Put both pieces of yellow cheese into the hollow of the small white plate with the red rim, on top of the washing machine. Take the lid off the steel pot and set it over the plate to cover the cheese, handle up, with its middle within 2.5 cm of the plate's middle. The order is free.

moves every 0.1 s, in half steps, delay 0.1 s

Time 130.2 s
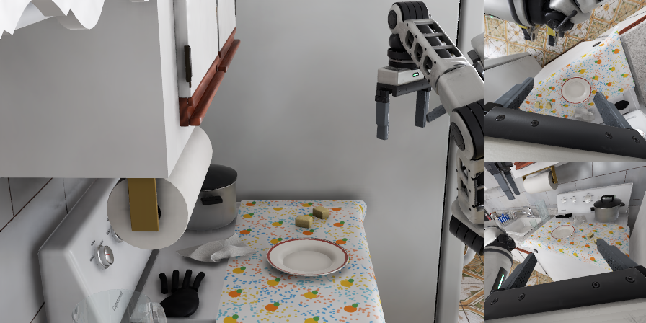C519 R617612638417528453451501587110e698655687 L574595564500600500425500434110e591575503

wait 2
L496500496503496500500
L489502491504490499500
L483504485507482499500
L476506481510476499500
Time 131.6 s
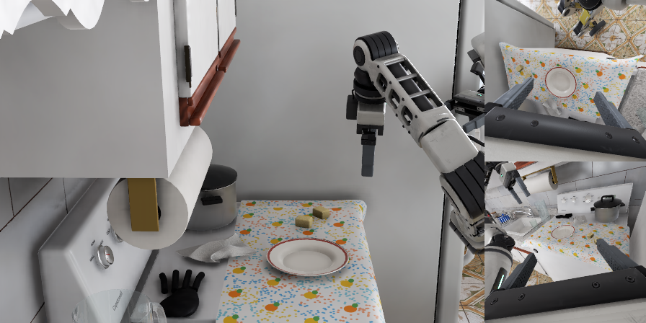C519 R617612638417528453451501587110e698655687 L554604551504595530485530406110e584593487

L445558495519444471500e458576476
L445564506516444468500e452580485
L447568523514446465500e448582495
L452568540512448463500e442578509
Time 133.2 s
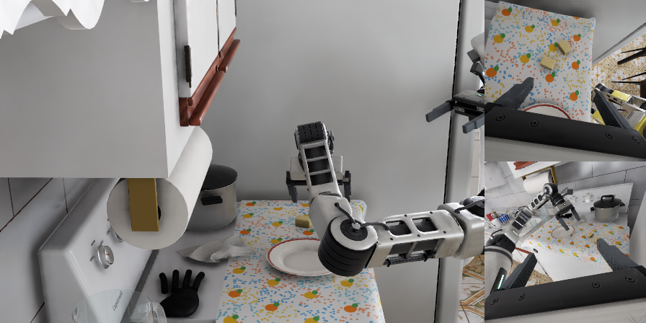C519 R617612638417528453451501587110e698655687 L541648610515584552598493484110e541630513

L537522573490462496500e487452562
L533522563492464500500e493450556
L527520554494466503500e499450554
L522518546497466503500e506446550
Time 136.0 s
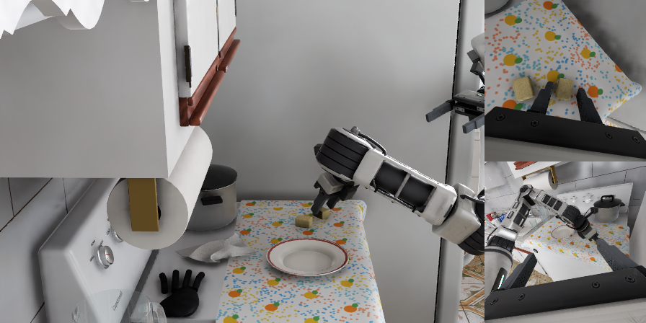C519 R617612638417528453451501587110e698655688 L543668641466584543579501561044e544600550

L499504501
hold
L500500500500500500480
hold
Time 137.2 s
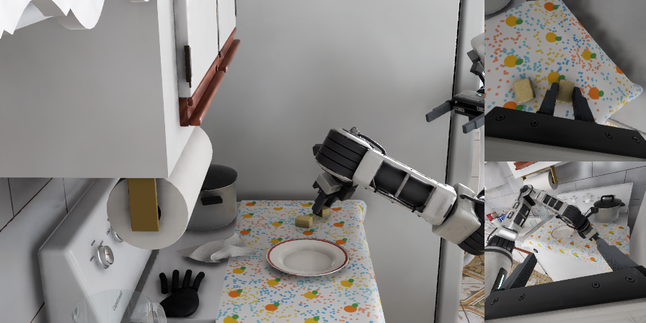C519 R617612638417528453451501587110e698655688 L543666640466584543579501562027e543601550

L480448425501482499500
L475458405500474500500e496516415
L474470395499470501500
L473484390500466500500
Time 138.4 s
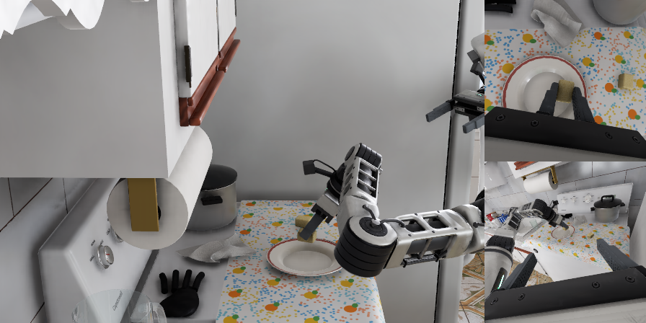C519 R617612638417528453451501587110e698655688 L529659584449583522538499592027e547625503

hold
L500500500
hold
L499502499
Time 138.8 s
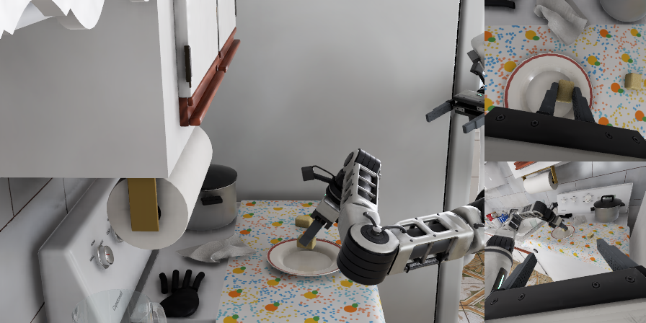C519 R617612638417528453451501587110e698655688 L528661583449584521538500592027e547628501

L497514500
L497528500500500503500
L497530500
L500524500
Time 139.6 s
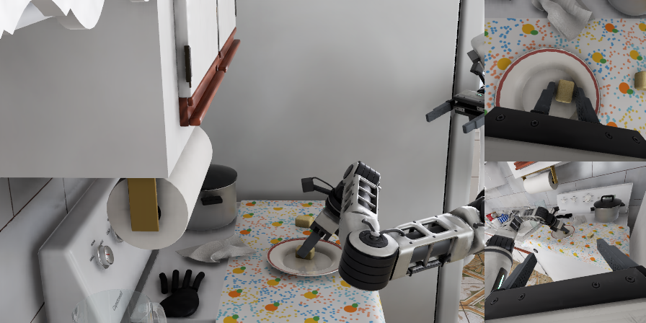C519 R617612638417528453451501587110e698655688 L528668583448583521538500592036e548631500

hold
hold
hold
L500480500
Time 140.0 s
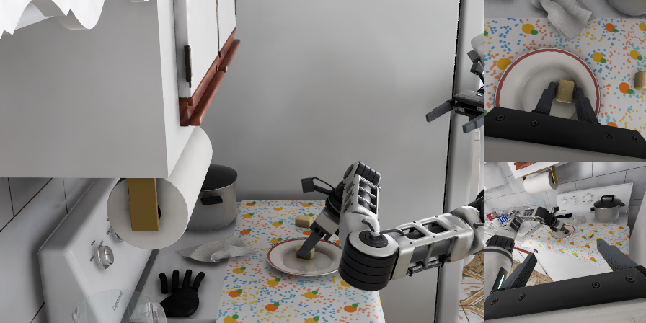C519 R617612638417528453451501587110e698655688 L528668583448583521538500592035e548631500

L500458500500500500503
L501440504
L505434514500502500505
L515446544
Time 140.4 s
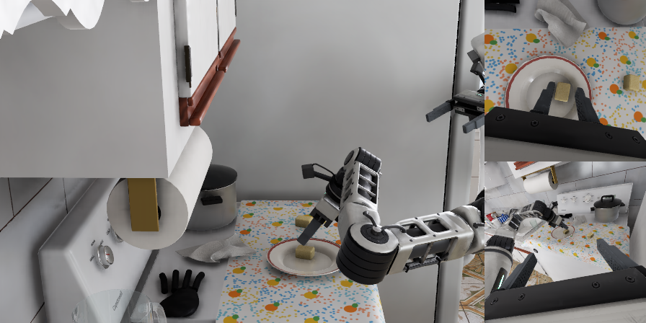C519 R617612638417528453451501587110e698655688 L528660583448583521538500592038e547628501

L525466576499500499506
L530482593499500499500
L532490597501502499506
L530496595501502499500
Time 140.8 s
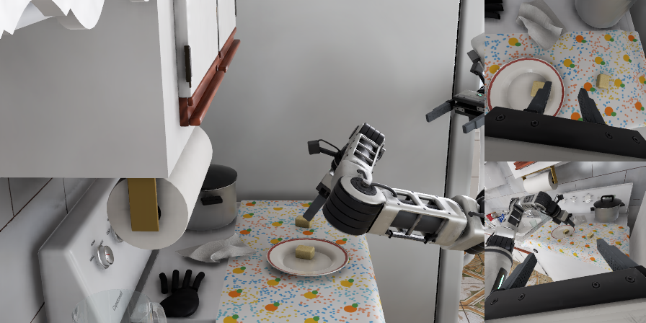C519 R617612638417528453451501587110e698655688 L533651600449583521539500592055e543612516

L528502593500502500503
L519514584
L510522571
L499530548501500499500
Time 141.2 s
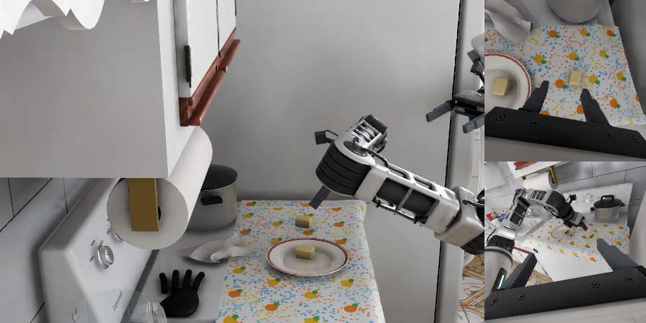C519 R617612638416528453451501587110e698655688 L538653619449584521539501592058e542603537

L492532530
L493522513
hold
hold
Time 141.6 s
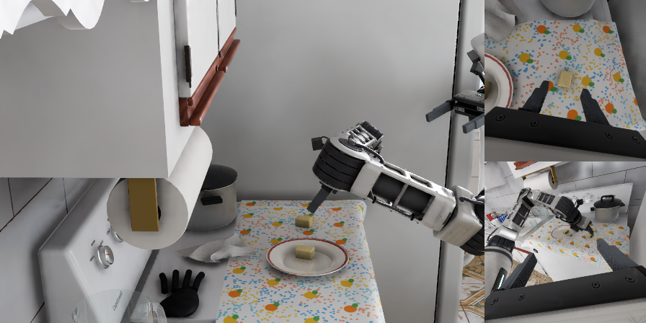C519 R617612638417528453451501587110e698655688 L537658624450584522539500592058e541604545

hold
hold
hold
L489516505
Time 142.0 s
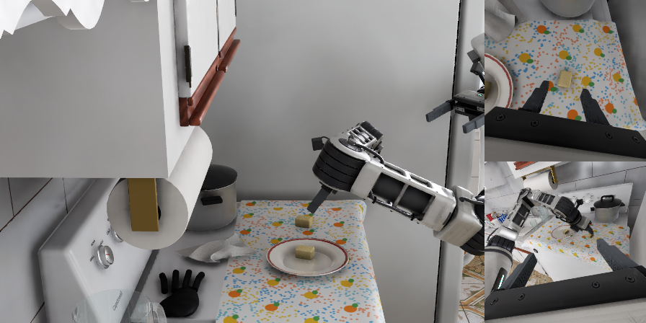C519 R617612638417528453451501587110e698655688 L537658624450584522540500592058e541604544

L479532512501500501490
L473542515
L474540514499500501495e495510513
L480532508
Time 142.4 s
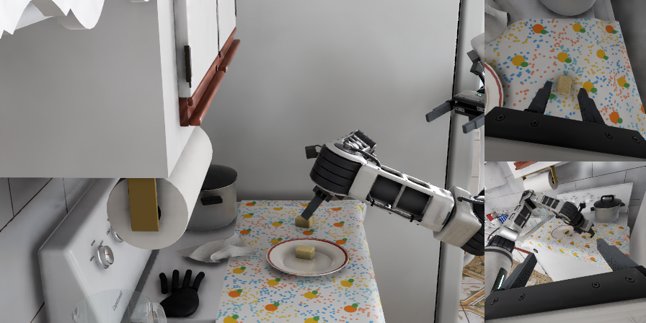C519 R617612638417528453451501587110e698655688 L533665626450584522539500592044e540606546

L486524505
hold
L497504500
hold
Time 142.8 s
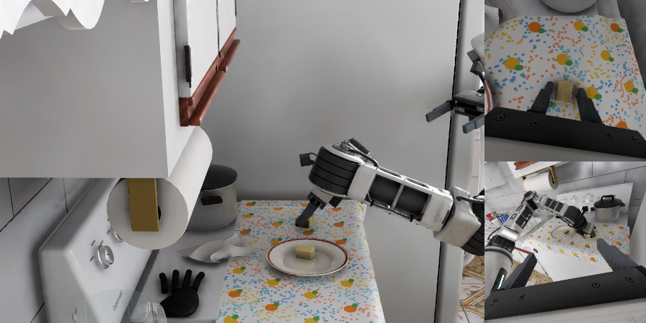C519 R617612638417528453451501587110e698655688 L530669628449583521539500592044e540608548

L500500500500498500480
hold
hold
hold
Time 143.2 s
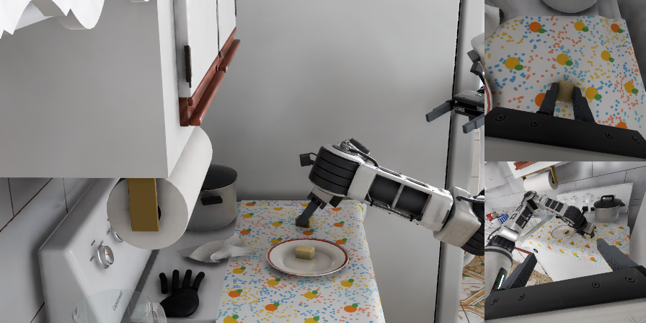C519 R617612638417528453451501587110e698655688 L530669628449583521539500592027e540608548

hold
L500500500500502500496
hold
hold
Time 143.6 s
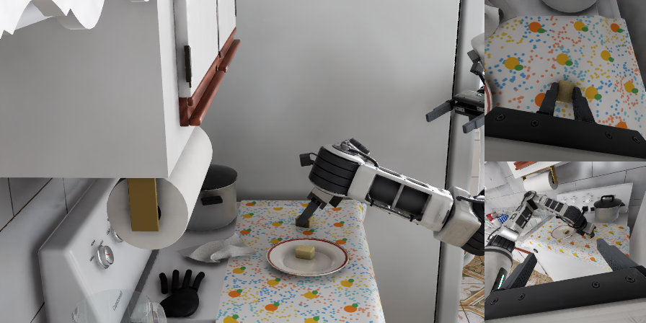C519 R617612638417528453451501587110e698655688 L530669628449583521539500592027e540608548

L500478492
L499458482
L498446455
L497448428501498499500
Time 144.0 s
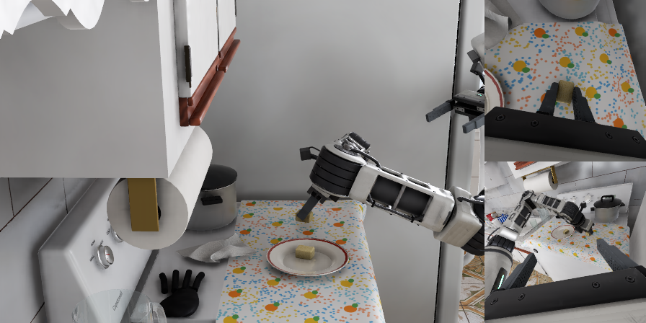C519 R617612638417528453451501587110e698655688 L530665626449583521539500592027e540607545

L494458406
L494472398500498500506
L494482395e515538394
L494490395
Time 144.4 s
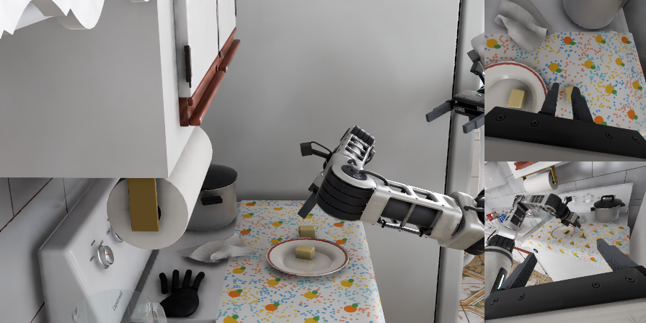C519 R617612638417528453451501587110e698655687 L529656608449583522539499592024e541610525

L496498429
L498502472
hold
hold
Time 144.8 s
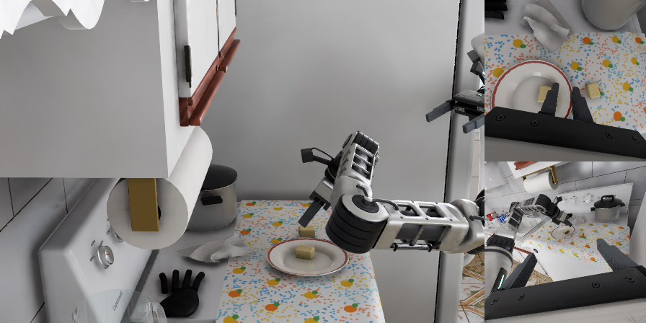C519 R617612638417528453451501587110e698655688 L529654593449583522539499592024e544618510

hold
L509500519500494500506
L519500540500486500514
L524500551499476499500
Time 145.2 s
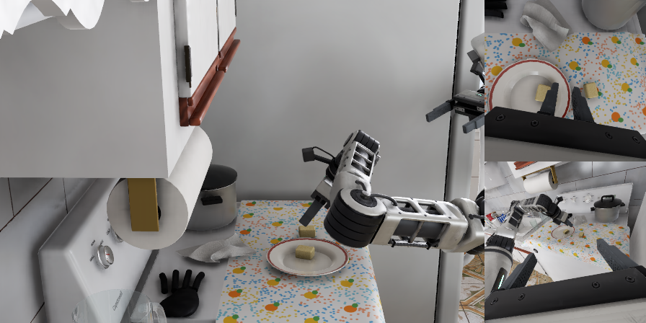C519 R617612637417528453451501587110e698655688 L530654595448583520536499593038e543616512

L524504554500468497506
L526508556501464499500
L524512554500464500500e505456603
L516526546499470499500e507472588
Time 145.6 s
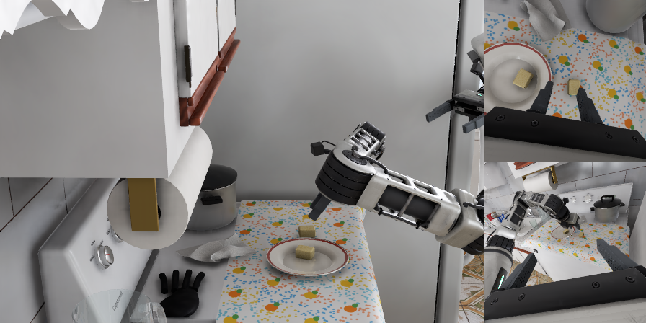C519 R617612638417528453451501587110e698655688 L535656607446584507513500599044e542605532

L502540534499476499500
L485548517
L474548505501496499500
L475540499
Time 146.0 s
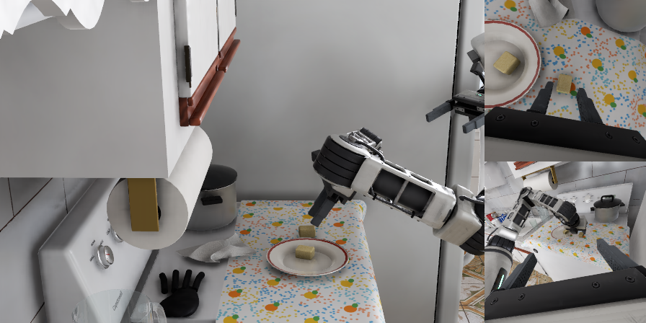C519 R617612638417528453451501587110e698655688 L535664613446584499498501600044e542603547

L483528500
L492514500
hold
hold
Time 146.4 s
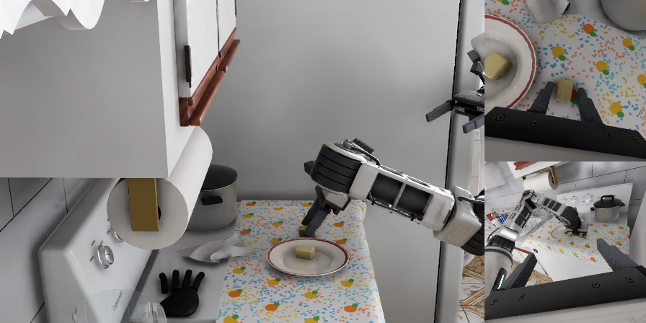C519 R617612638417528453451501587110e698655688 L531669613447585499498500600044e540606546

L500500500500500500480
hold
hold
hold
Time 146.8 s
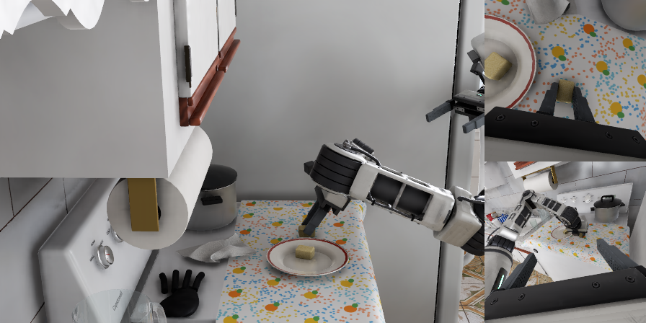C519 R617612638417528453451501587110e698655688 L531669613447585499498500600027e540606546

hold
L500500500500500500496
hold
hold
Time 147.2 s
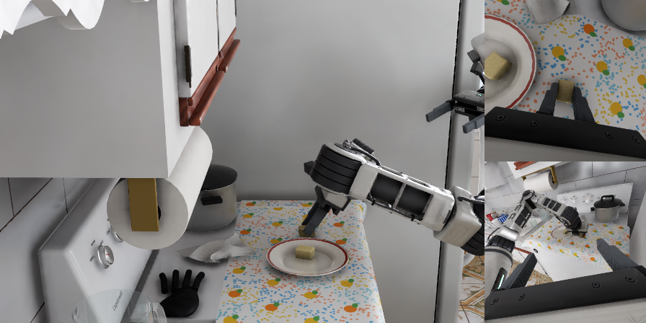C519 R617612638417528453451501587110e698655688 L531669613447585499498500600027e540606546

L500478494500502500500
L499456484500504500500
L497444459501510501500
L493444432500520500500
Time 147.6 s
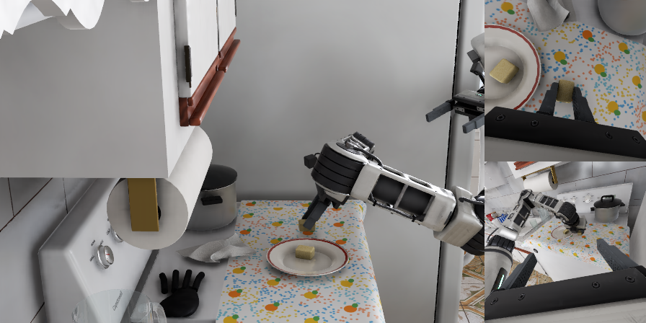C519 R617612638417528453451501587110e698655688 L531663611446584500500500600027e541605543

L491454412500526500500
L491470404499528501500
L490488399499530501500
L489500402500528500500
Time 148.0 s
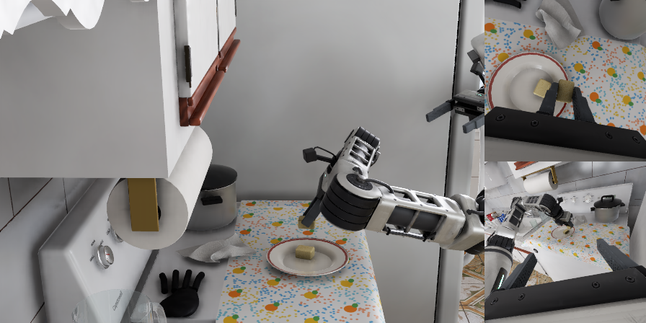C519 R617612638417528453451501587110e698655688 L529655594447584510517499599027e542612519

L492512411500524500500
L493522426499520501500
L495530449497512500500
L498532469
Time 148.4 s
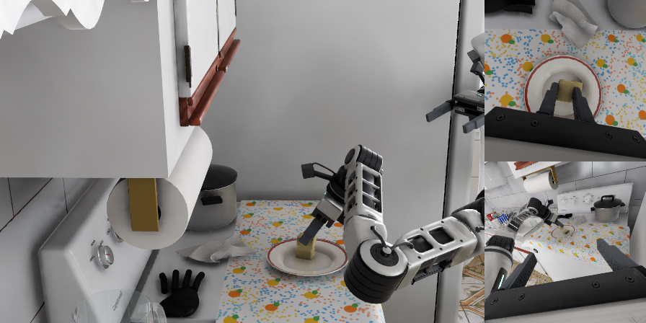C519 R617612638417528453451501587110e698655688 L528658574450584520536499593027e550634497

L497522486500502500500
L499508496
hold
hold
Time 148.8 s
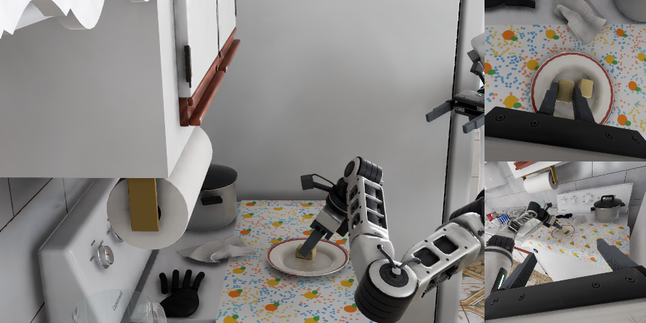C519 R617612638417528453451501587110e698655688 L527661571450584521538499593027e554641492

L499514499497498500500
L499528499e503514494
L499530499
L499524499
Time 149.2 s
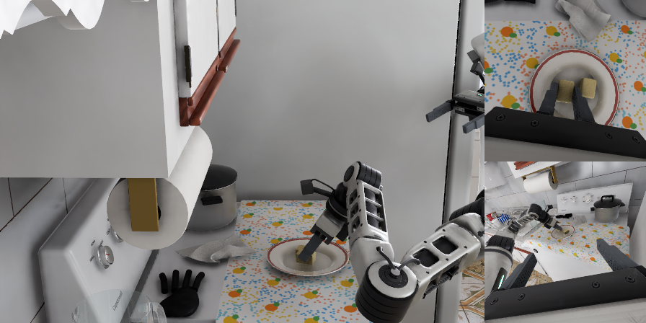C519 R617612638417528453451501587110e698655688 L527665571450584519537501593027e554642492

L500516500
L500508500500500500510
L500502500500500500508
hold
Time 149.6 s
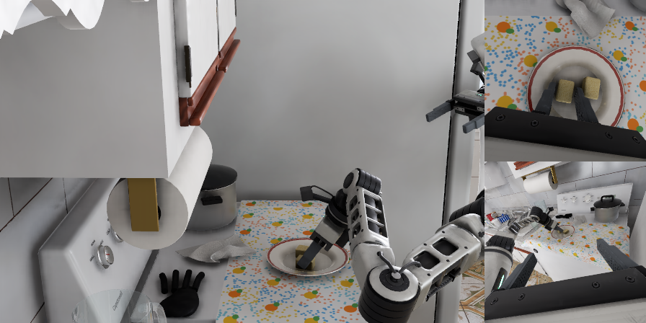C519 R617612638417528453451501587110e698655688 L527668571450584519537501593037e555644492

hold
hold
hold
L500478500
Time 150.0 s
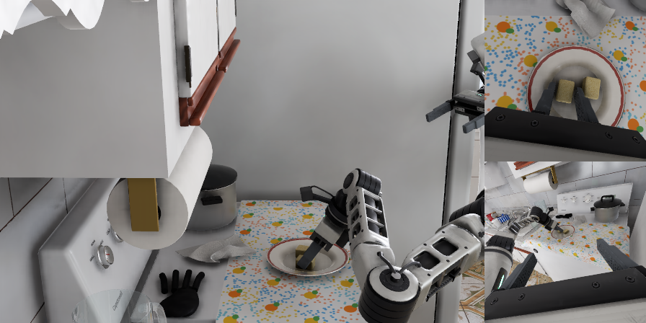C519 R617612638417528453451501587110e698655688 L527668571450584519537501593035e555644492

L500452500500500500505
L500426500
L497414503501498501510
L484416524501496504500
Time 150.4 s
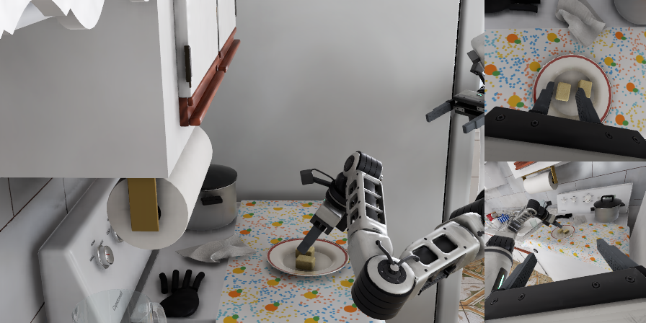C519 R617612638417528453451501587110e698655688 L527656571450584520537500593050e553640493

L471428547500494506510
L457444568501490507500
L450454578503488509511e474414566
L446460582503488511500e480420572
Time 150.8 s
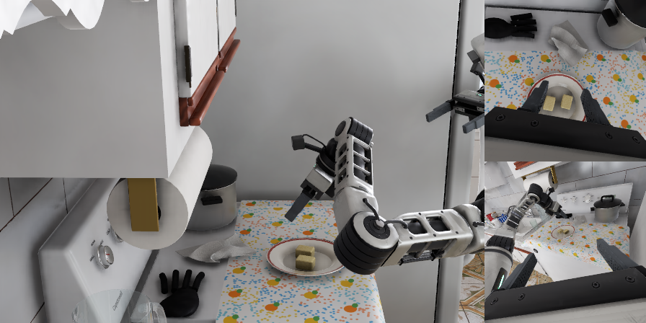C519 R617612638417528453451501587110e698655688 L520642582445582517531501595071e547624503

L444464586504490513510e486430577
L443470588504490513500
L441472586504488513511
L443474588503488511500
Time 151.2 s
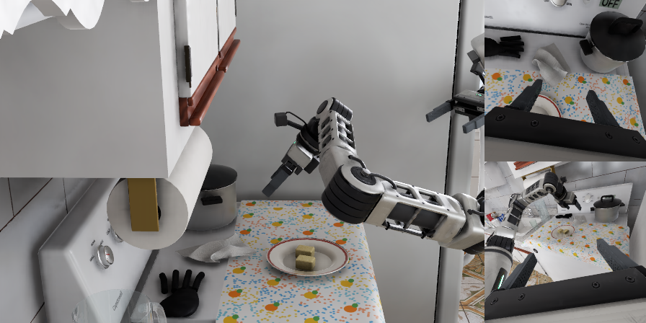C519 R617612638416528453451501587110e698655688 L508634600437577514523502597092e543609520

L443474588503490511510
L440476588504490513500e505470595
L439478586504488513508
L437482585503488511500
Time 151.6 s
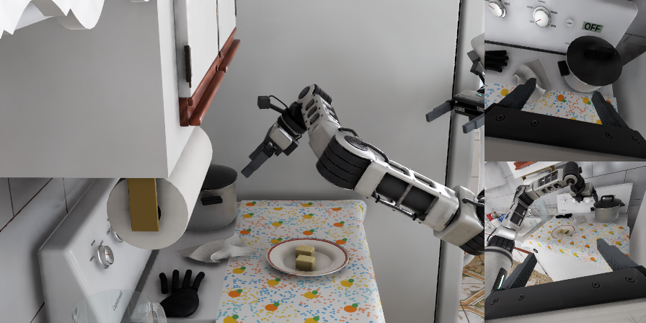C519 R617612638416528453451501587110e698655688 L496629619430571510515501599110e543601540

L437486582504490510500
L439494572503494509500
L442500561501496507500
L451510544
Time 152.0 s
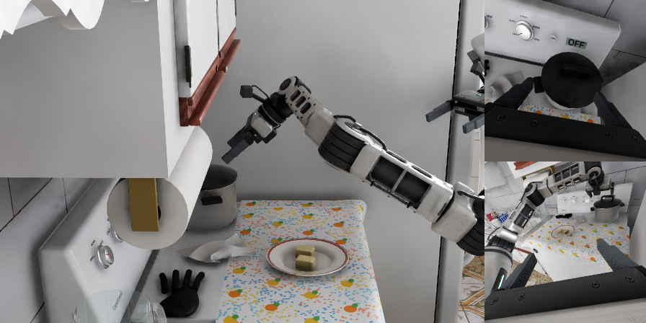C519 R617612638416528453451501587110e698655688 L484627636426567506508500600110e546601563

L460518527
L476514509
L490504501
hold
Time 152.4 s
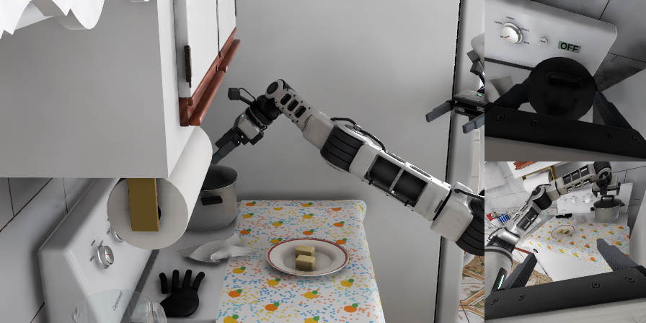C519 R617612638417528453451501587110e698655688 L477629641425566506507500600110e548605574

hold
L483514502501498501500
L467526504501498501495
L457534505
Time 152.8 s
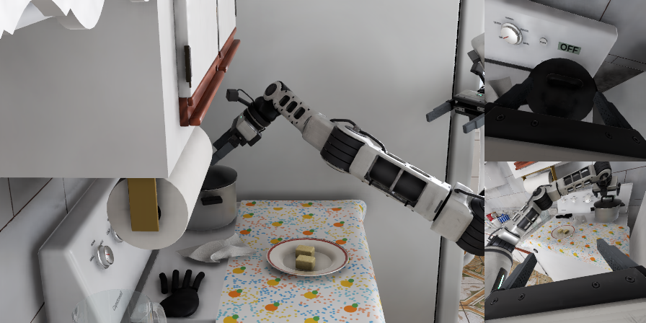C519 R617612638417528453451501587110e698655688 L476630641425566506507500600110e548606574

L459532503499500501495
L469526505
L479518504500500500500
L489510503
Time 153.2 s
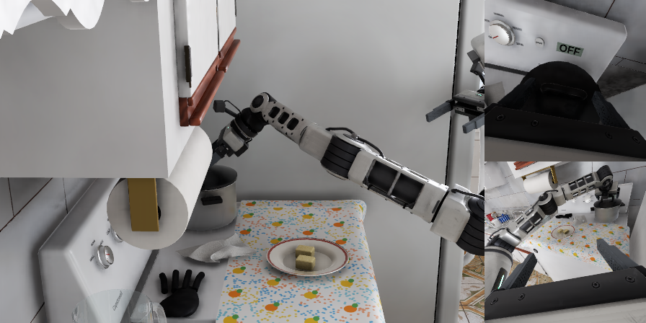C519 R617612638417528453451501587110e698655688 L467637642424565505507500600104e549612580

L496504498
hold
L500498500500500500466
hold
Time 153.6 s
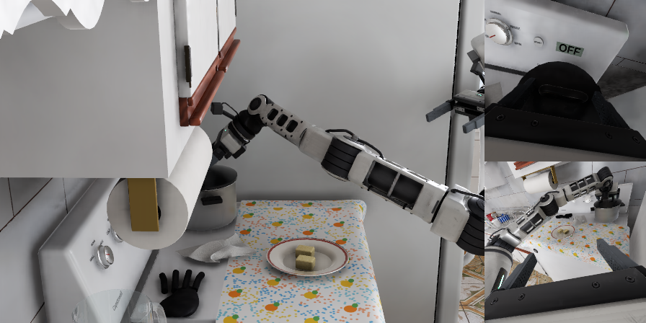C519 R617612638417528453451501587110e698655688 L466638642425566505507500600104e549614582

L500500500
hold
hold
hold
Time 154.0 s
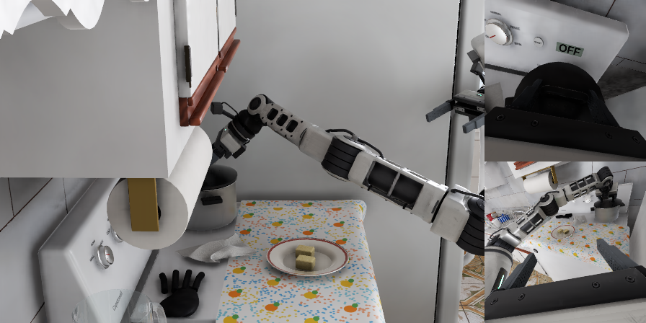C519 R617612638417528453451501587110e698655688 L466638642425566505507500600081e549614582

L509482492
L516464482
L530458465
L545468451500498500500
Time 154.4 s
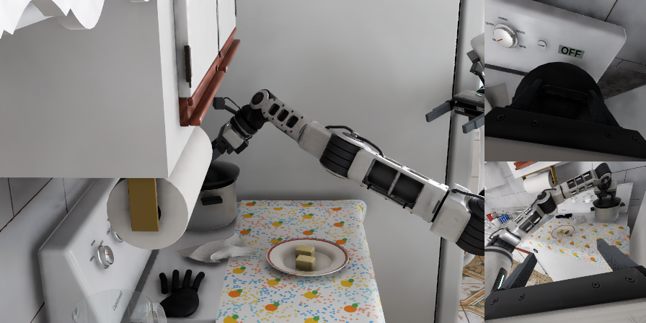C519 R617612638417528453451501587110e698655688 L468633640425566505507500600081e548611578

L555480439500496500500
L565488429500494500500e487464399
L574498421500492500500
L577504418500492500500
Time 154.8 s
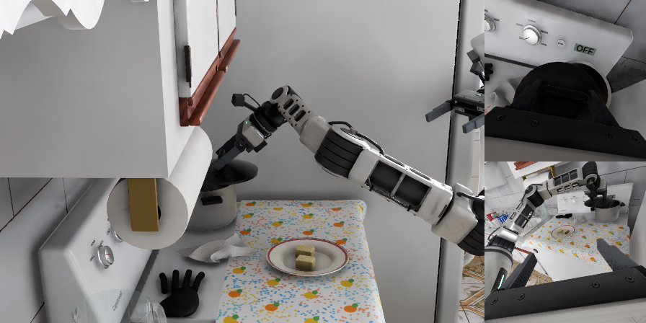C519 R617612638417528453451501587110e698655688 L481630626424565503504500600081e544603559

L574508418499490499500
L574512418500490497500
L575516420500490500500
L575520420500490500500e504506432
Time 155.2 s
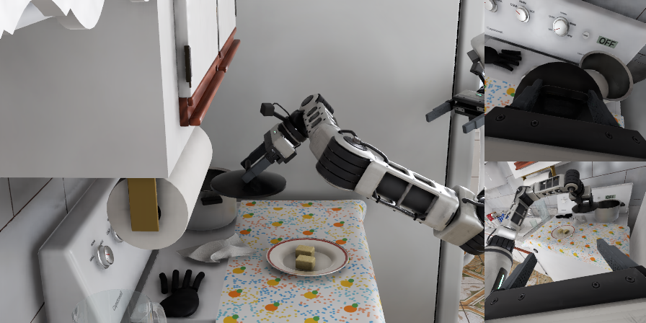C519 R617612638417528453451501587110e698655688 L497632609424565499498499600081e543601540

L573524420499490499500
L571530421499490499500
L571536424499492499500
L570540425500492500500
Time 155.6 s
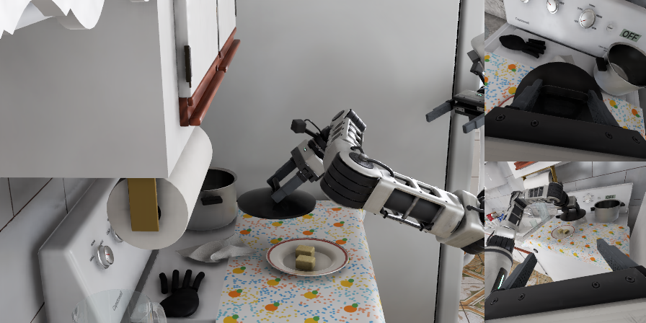C519 R617612638417528453451501587110e698655688 L512638592424565494491500600081e543604526

L565546429e504530452
L555552439499496499500
L541556456
L520558478
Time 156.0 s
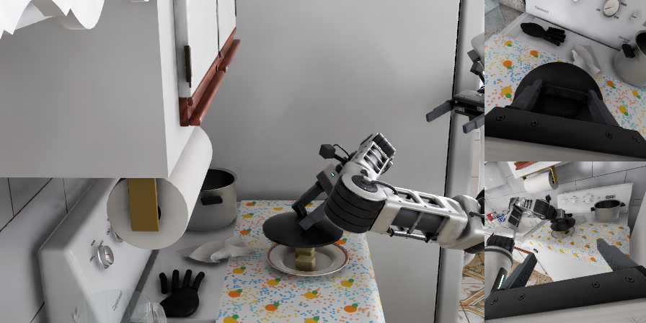C519 R617612638417528453451501587110e698655687 L525648578424565491488500599081e544611516

L506554494
L501540501
L501526501
L500512500
